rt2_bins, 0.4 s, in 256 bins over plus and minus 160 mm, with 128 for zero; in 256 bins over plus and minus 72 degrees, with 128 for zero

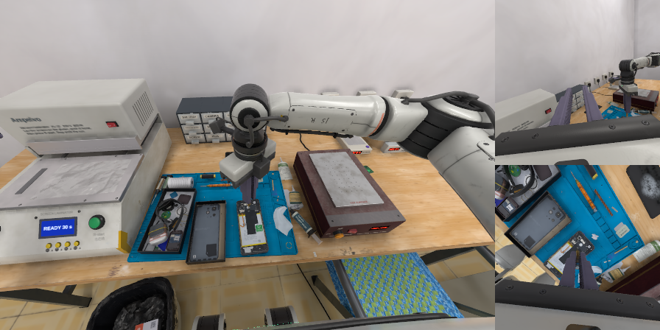R 406 -33 95, 0 0 -100, 66 -75 0, 9. L 377 345 354, 73 -68 1, -68 -73 0, 24. Base. Head -5 46. Camera 150 -7 483, 70 -6 -72, -9 -100 0

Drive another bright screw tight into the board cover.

0 129 128 128 128 128 219 255 128 128 128 128 128 128 207 128 128 128 128 128
